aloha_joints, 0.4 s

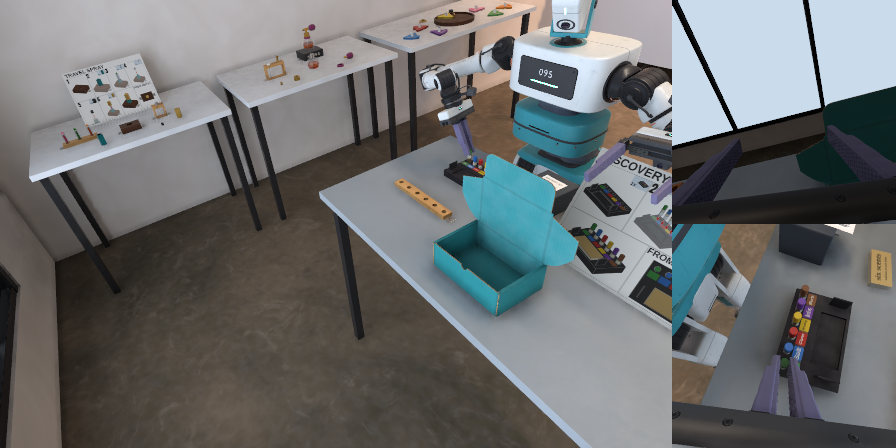R joints 44 59 -42 134 -87 88 -32, 307 -140 68, -6 44 -90, 99 15 0, 13. L joints -7 52 49 131 -120 67 4, 481 472 308, 97 3 -23, 0 -99 -12, 128. Torso joints 342. Base. Camera 1302 870 875, -31 -72 -61, -86 49 -14
[-0.119, 0.901, 0.849, 2.279, -2.099, 1.162, 0.067, 1.00, 0.774, 1.023, -0.736, 2.343, -1.525, 1.531, -0.566, 0.10, 0.342, 0.000, 0.000, 0.000]

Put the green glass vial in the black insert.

[-0.119, 0.901, 0.849, 2.279, -2.099, 1.162, 0.067, 1.00, 0.764, 1.029, -0.738, 2.339, -1.531, 1.523, -0.577, 0.00, 0.342, 0.000, 0.000, 0.000]
